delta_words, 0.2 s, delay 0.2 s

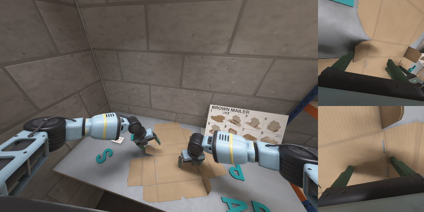R 181 645 312, 0 100 1, 99 0 11, 109. L -48 586 398, 40 91 4, 91 -40 10, 98. Base. Camera 660, 0 58 81, 100 0 0

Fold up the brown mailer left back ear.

R down 13 near 1 tipaway 0 close 1 L right 42 up 15 away 5 cw 1 tipright 2 close 1
